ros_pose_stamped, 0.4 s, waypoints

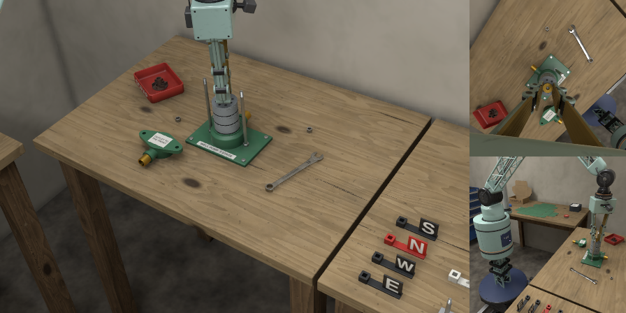R 860 9 156, 0 0 -100, -85 -53 0, 25. Camera -50 -753 997, 58 48 -66, 58 -81 -8
pose: {position: {x: 0.8601, y: 0.0095, z: 0.1562}, orientation: {x: 0.876, y: -0.483, z: 0.000, w: 0.000}}
gripper: {position: 0.0255}

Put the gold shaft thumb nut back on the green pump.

pose: {position: {x: 0.8602, y: 0.0095, z: 0.1544}, orientation: {x: 0.667, y: -0.745, z: 0.000, w: 0.000}}
gripper: {position: 0.0147}
